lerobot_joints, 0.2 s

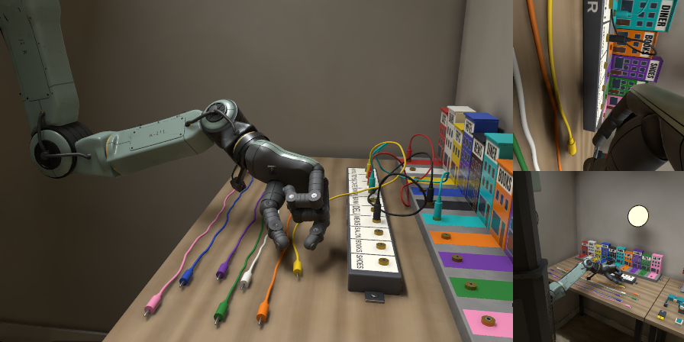R joints 44 2 105 -45 -55 -19, 362 -497 47, -46 -71 -53, 81 -58 7, 8, tips 19 37 148, 21 76 150, 8 52 90, -13 49 80. Torso joints 541. Base. Camera 12 -1022 330, 46 84 -28, 88 -48 -1
{"j1.pos": 43.8, "j2.pos": 2.1, "j3.pos": 105.1, "j4.pos": -45.3, "j5.pos": -54.6, "j6.pos": -19.0, "grip.pos": 7, "thumb_x.pos": 19.2, "thumb_y.pos": 36.6, "thumb_z.pos": 148.3, "index_x.pos": 20.7, "index_y.pos": 75.7, "index_z.pos": 149.9, "middle_x.pos": 8.1, "middle_y.pos": 52.3, "middle_z.pos": 89.5, "ring_x.pos": -13.2, "ring_y.pos": 48.6, "ring_z.pos": 79.8, "t1.pos": 541.0, "forward.pos": 0.0, "left.pos": 0.0, "turn_left.pos": 0.0}

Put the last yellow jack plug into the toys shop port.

{"j1.pos": 44.2, "j2.pos": 1.7, "j3.pos": 102.3, "j4.pos": -45.4, "j5.pos": -51.4, "j6.pos": -18.2, "grip.pos": 7, "thumb_x.pos": 19.2, "thumb_y.pos": 36.4, "thumb_z.pos": 148.4, "index_x.pos": 21.0, "index_y.pos": 76.3, "index_z.pos": 149.5, "middle_x.pos": 8.1, "middle_y.pos": 52.3, "middle_z.pos": 89.5, "ring_x.pos": -13.2, "ring_y.pos": 48.6, "ring_z.pos": 79.2, "t1.pos": 541.0, "forward.pos": 0.0, "left.pos": 0.0, "turn_left.pos": 0.0}
